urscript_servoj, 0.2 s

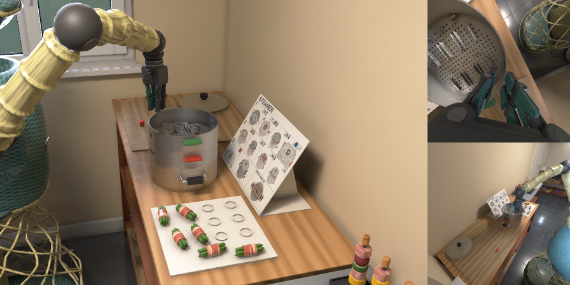R joints 140 18 60 111 -48 -68 19, 586 73 262, 3 0 -100, -79 61 -3, 19. Torso joints 579. Base. Camera 598 -1535 927, 11 88 -45, 99 -11 3
servoj([2.4515, 0.3117, 1.0507, 1.9317, -0.8368, -1.1904, 0.3358])
rq_move(212)
set_torso([0.579])
set_base([0.000, 0.000, 0.0000])

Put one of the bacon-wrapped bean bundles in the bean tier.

servoj([2.4571, 0.4098, 1.0509, 1.9653, -0.8624, -1.2438, 0.2021])
rq_move(146)
set_base([0.000, 0.000, 0.0004])
